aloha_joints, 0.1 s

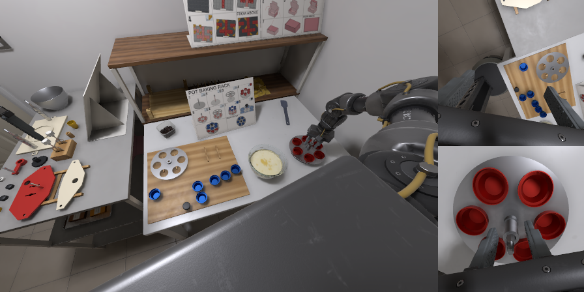R joints 76 75 -124 64 -44 15 -41, 342 -721 828, 0 0 -100, 79 61 0, 42. L joints 145 35 -132 115 -68 37 -154, 460 300 1242, 0 0 -100, 72 -69 0, 110. Torso joints 826. Base. Head -26 54. Camera 116 -32 1512, 53 -25 -81, -43 -90 0
[2.537, 0.618, -2.302, 2.004, -1.180, 0.637, -2.683, 1.00, 1.321, 1.305, -2.164, 1.121, -0.770, 0.266, -0.707, 0.38, 0.826, 0.000, 0.000, 0.000, -0.449, 0.948]

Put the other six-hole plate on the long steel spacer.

[2.538, 0.619, -2.302, 2.006, -1.180, 0.637, -2.683, 1.00, 1.361, 1.327, -2.158, 1.145, -0.812, 0.250, -0.723, 0.38, 0.827, 0.000, 0.000, 0.000, -0.448, 0.947]
